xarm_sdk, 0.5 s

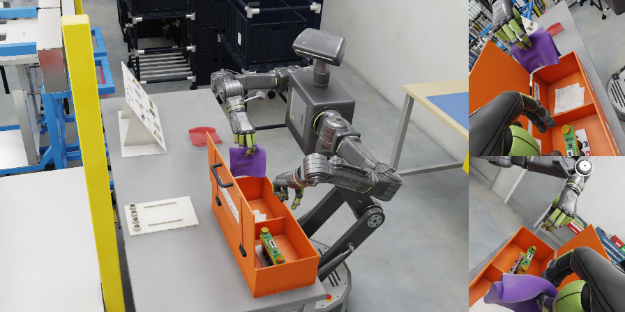R 356 222 282, -1 24 -97, -10 96 24, 2, tips 16 41 122, 24 59 124, 6 59 124, -10 43 56, -22 42 51. L 293 491 261, 0 0 -100, -37 93 0, 31, tips 15 -24 125, 24 -69 125, 6 -70 125, -10 -40 67, -22 -39 59. Base. Camera 775 1671 1257, -21 -81 -55, -97 23 3
right.set_servo_cartesian([356.2, 222.3, 281.7, 166.0, 0.7, -174.2])
right.set_gripper_position(19)
right.move_thumb(15.8, 41.5, 122.4)
right.move_index(23.9, 58.7, 124.4)
right.move_middle(6.3, 58.6, 124.2)
right.move_ring(-10.1, 42.7, 55.9)
right.move_little(-21.7, 41.5, 50.9)
left.set_servo_cartesian([292.6, 490.8, 260.7, -180.0, -0.3, -158.4])
left.set_gripper_position(273)
left.move_thumb(15.0, -23.8, 124.5)
left.move_index(23.9, -69.3, 124.9)
left.move_middle(6.2, -70.0, 125.4)
left.move_ring(-9.9, -40.1, 66.6)
left.move_little(-21.5, -38.7, 59.3)
base.move(0.0, 0.0, 0.0)

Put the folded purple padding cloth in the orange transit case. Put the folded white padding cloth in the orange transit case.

right.set_servo_cartesian([354.2, 255.9, 265.4, 161.6, 0.3, -174.7])
right.set_gripper_position(0)
right.move_thumb(17.4, 55.8, 116.5)
right.move_index(22.4, 51.3, 121.8)
right.move_middle(5.8, 50.8, 120.7)
right.move_ring(-10.2, 42.9, 55.6)
right.move_little(-21.4, 41.5, 51.0)
left.set_servo_cartesian([292.6, 490.9, 260.7, -179.9, -0.3, -158.4])
left.set_gripper_position(275)
left.move_thumb(15.1, -24.1, 124.1)
left.move_index(23.9, -69.4, 125.0)
left.move_middle(6.2, -69.7, 125.7)
left.move_ring(-9.9, -40.2, 66.7)
left.move_little(-21.3, -38.7, 59.3)
base.move(-0.2, 0.1, 0.0)
